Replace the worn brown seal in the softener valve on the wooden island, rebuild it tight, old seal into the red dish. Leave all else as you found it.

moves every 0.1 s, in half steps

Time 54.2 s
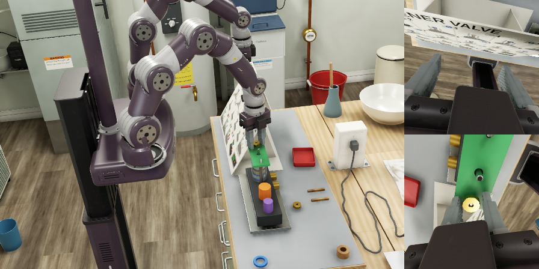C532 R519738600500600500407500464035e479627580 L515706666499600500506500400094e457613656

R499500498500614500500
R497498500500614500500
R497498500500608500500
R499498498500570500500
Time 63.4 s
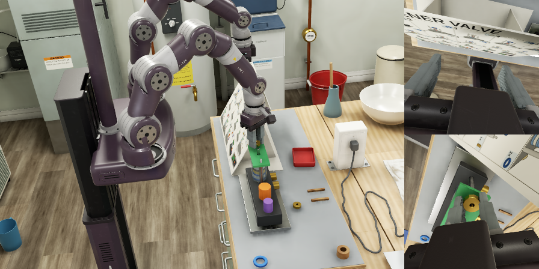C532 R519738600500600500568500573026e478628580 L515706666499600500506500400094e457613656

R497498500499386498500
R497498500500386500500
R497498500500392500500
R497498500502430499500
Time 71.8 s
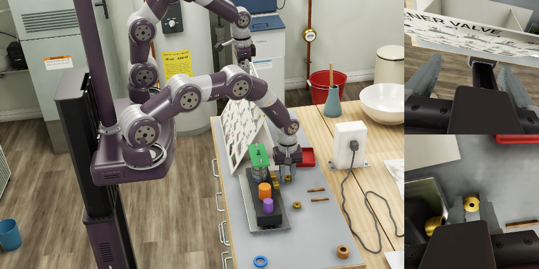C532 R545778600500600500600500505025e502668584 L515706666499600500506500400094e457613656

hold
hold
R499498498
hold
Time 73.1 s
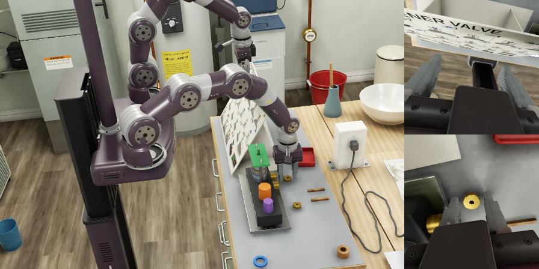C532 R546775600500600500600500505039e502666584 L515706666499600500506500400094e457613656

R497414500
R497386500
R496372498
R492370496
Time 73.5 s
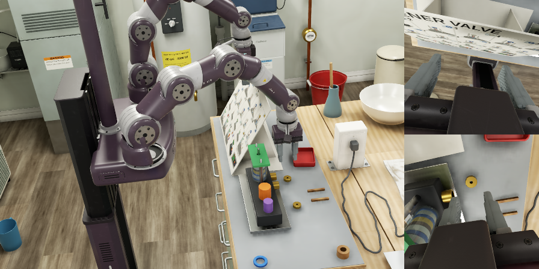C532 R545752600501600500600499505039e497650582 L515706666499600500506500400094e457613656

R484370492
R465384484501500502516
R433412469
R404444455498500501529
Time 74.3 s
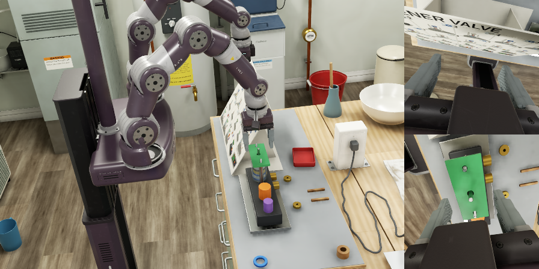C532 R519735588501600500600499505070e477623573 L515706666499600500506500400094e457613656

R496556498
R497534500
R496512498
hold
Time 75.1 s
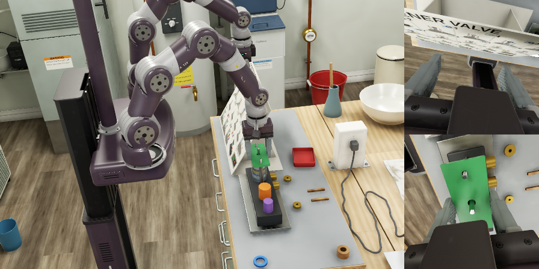C532 R520741589500600500600500505056e480628575 L515706666499600500506500400094e457613656

hold
hold
R496492498500500500493
R497478500
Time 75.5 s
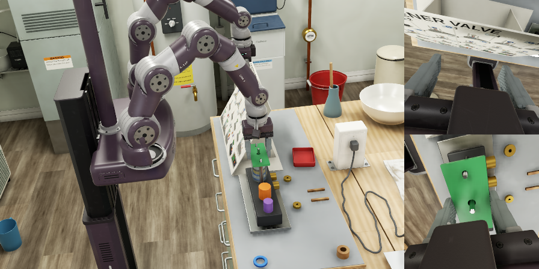C532 R519740588500600500600500505056e480627575 L515706666499600500506500400094e457613656

R499460498
R498446497
R500446487
R511460466
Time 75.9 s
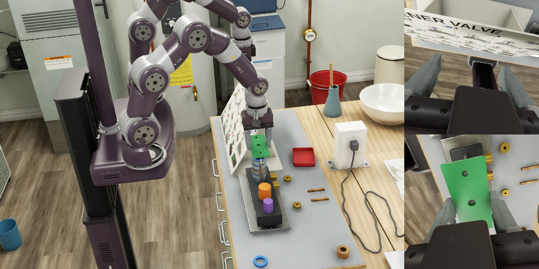C532 R520731588501600500600499505056e475622572 L515706666499600500506500400094e457613656

R528478435
R543494406
R552506388
R556510380
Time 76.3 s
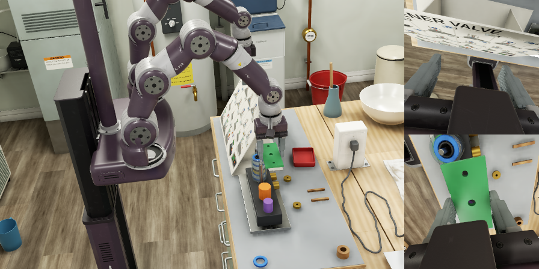C532 R529730567499600501600501505056e479623563 L515706666499600500506500400094e457613656

R555512379
R553512380
R555516381
R554528384
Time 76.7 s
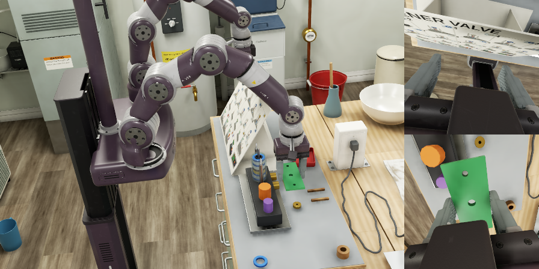C532 R539732545499600501600501505056e487629551 L515706666499600500506500400094e457613656

R550550395
R540578415
R526602439
R513620467
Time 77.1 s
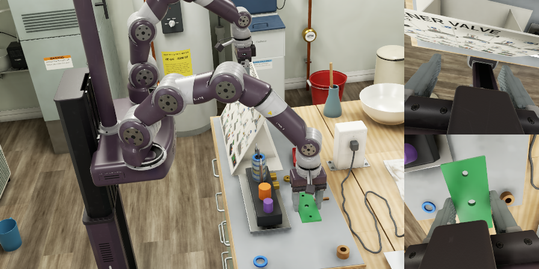C532 R548751526499600501600501505056e497644540 L515706666499600500506500400094e457613656

R504624489
R497618500
R497598502
R497568502
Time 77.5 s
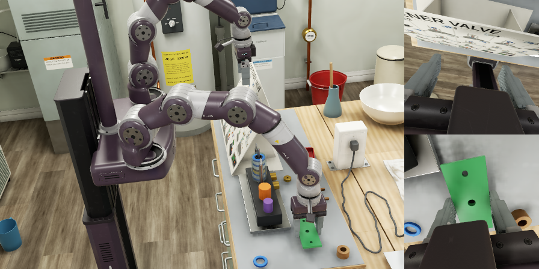C532 R548772525499600501600501505056e503662537 L515706666499600500506500400094e457613656

R497542502
R497528502
R497520502
hold
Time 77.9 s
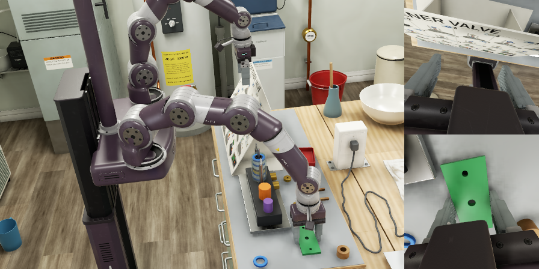C532 R548779526500600500600500505056e505668537 L515706666499600500506500400094e457613656

hold
hold
R498502501500500500513
hold
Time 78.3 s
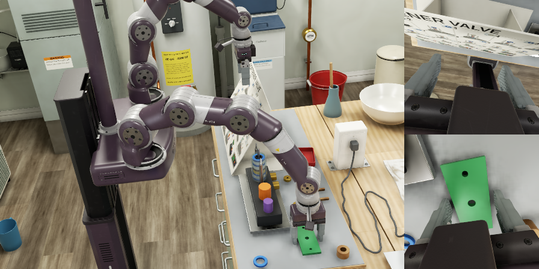C532 R548779526500600500600500505069e505668537 L515706666499600500506500400094e457613656

hold
hold
R498494501
R498478501
R497450500
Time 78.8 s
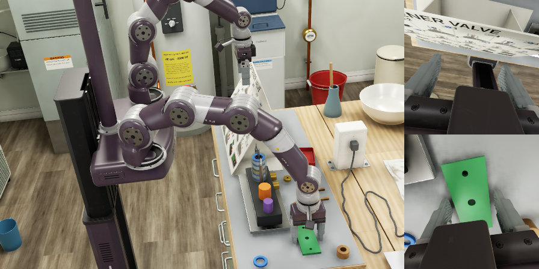C532 R548779526500600500600500505069e505667537 L515706666499600500506500400094e457613656

R497416500
R497390502
R497376502
R495374509
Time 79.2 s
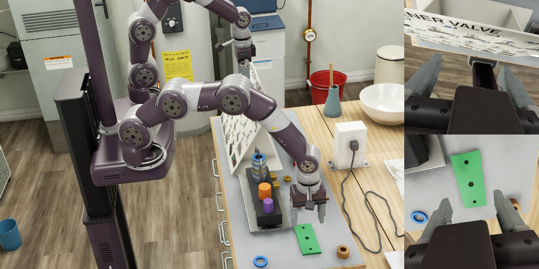C532 R548757526501600500600499505069e500651539 L515706666499600500506500400094e457613656

R485382527
R474396551
R460424579
R449448601
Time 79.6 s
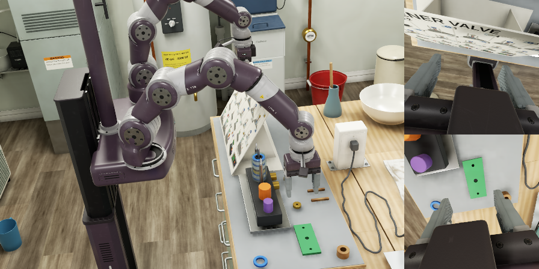C532 R544736535501600500600499505069e491634546 L515706666499600500506500400094e457613656

R444470610
R442480614
R443484616
R442484614
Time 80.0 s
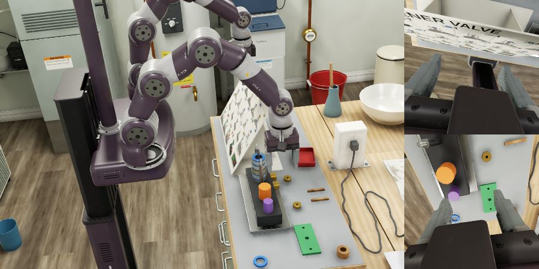C532 R533732559501600499600499505069e482625558 L515706666499600500506500400094e457613656

R442484614
R443488613
R446496606
R455518588
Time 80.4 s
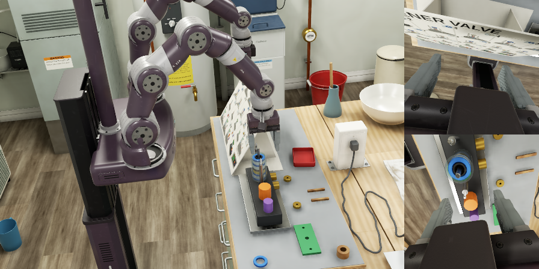C532 R522730582501600499600499505069e475622569 L515706666499600500506500400094e457613656

R473554549
R490580516
R498584501
R499572498
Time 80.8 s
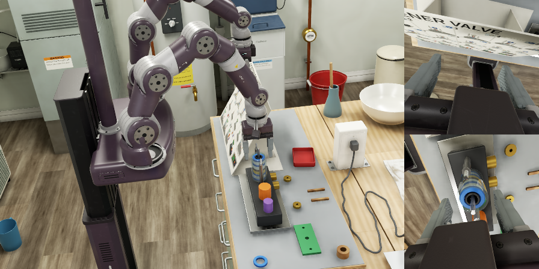C532 R519741588500600499600500505069e481629575 L515706666499600500506500400094e457613656

R496552498
R496530498
R497512500500500500500
hold
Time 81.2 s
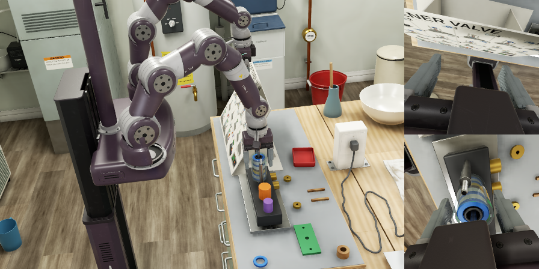C532 R519751588500600500600500505069e485634576 L515706666499600500506500400094e457613656

hold
R499500498
R499500498500500500477
hold
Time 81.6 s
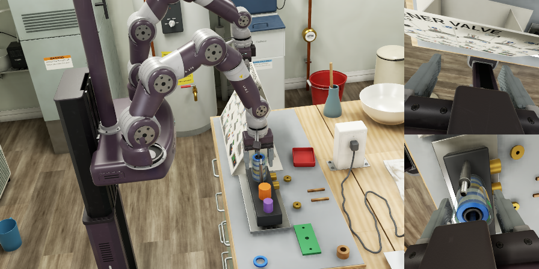C532 R519752588500600500600500505067e485635576 L515706666499600500506500400094e457613656

hold
hold
R497490500
R497472500502500499492
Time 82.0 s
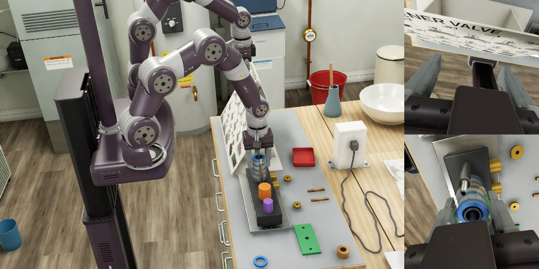C532 R519750589500600500600500505052e485634576 L515706666499600500506500400094e457613656

R497450500
R496428498
R496412498
R499404498
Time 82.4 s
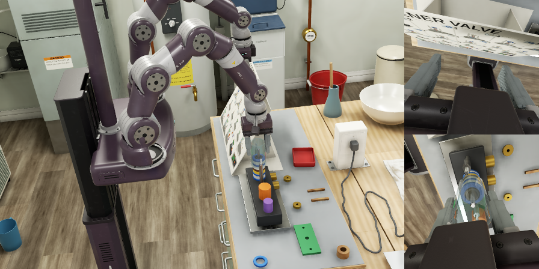C532 R519735588501600500600499505052e478625574 L515706666499600500506500400094e457613656

R499404498
R502406496
R512420480
R541454448
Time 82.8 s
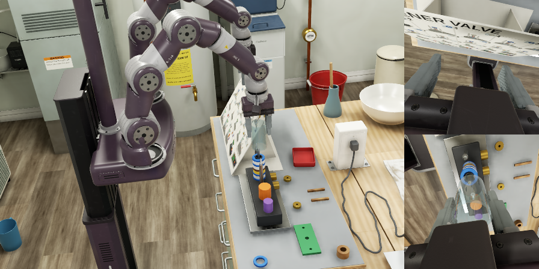C532 R521717586501600500600499505052e469617569 L515706666499600500506500400094e457613656

R566490418
R579510400
R583520395
R580532397
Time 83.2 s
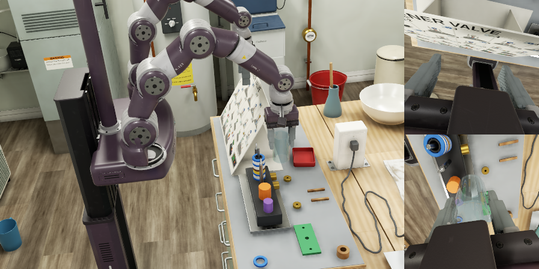C532 R535719568499600501600501505052e479622562 L515706666499600500506500400094e457613656

R570552407
R558578424
R542602447
R522622470
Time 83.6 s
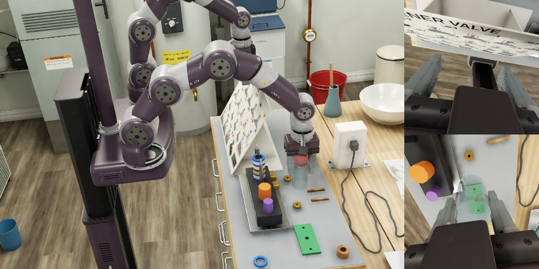C532 R548738551499600501600501505052e493635554 L515706666499600500506500400094e457613656

R509626488
R500620497
R497600500
R497570500
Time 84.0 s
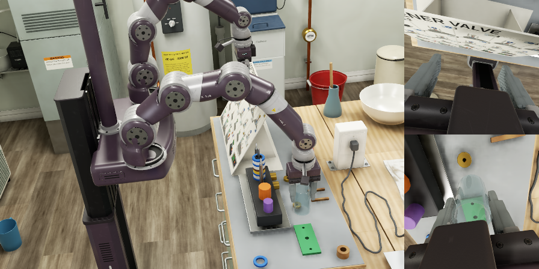C532 R549761551499600501600501505052e501651553 L515706666499600500506500400094e457613656

R497542500
R497528500
R496520501
hold
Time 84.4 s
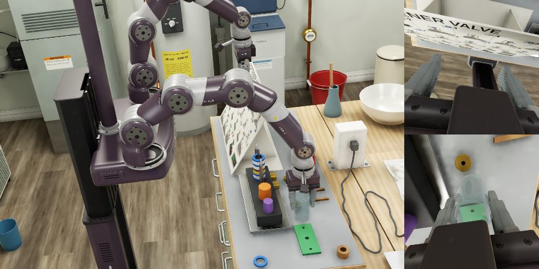C532 R549767551500600500600500505052e503656553 L515706666499600500506500400094e457613656

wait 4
R497500502
hold
hold
hold
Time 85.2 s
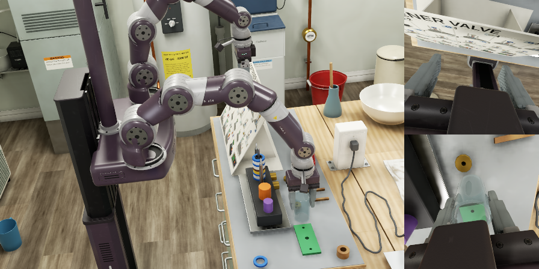C532 R549767551500600500600500505052e503656553 L515706666499600500506500400094e457613656

R497500502500500500513
hold
hold
hold
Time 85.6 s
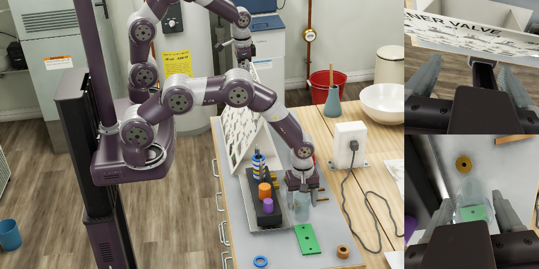C532 R549767551500600500600500505065e503657554 L515706666499600500506500400094e457613656

R499490498
R499474498
R497448500
R498414501
